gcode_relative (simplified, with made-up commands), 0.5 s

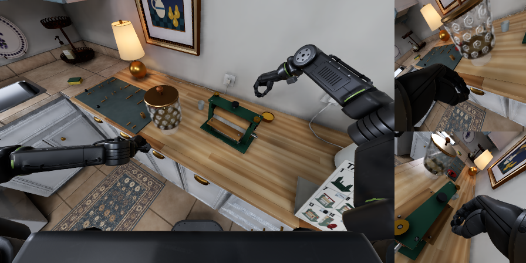R 643 -292 286, 0 0 -100, 63 78 0, 11, tips 12 25 105, 21 49 106, 5 48 105, -9 36 47, -18 35 43. L 435 232 140, 10 -17 -98, -93 -36 -3, 11, tips 12 -27 105, 20 -52 106, 6 -49 105, -9 -36 47, -18 -35 43. Base. Head 0 52. Camera 129 -4 660, 61 0 -79, 0 -100 0

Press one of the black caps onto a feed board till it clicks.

T1 G91 G1 X0.0 Y0.9 Z0.2 A0.0 B0.0 C0.0 S0.0
T2 G91 G1 X0.0 Y0.8 Z-0.2 A0.0 B0.0 C0.0 S0.0
M100 (base) -7.2 -15.5 0.0
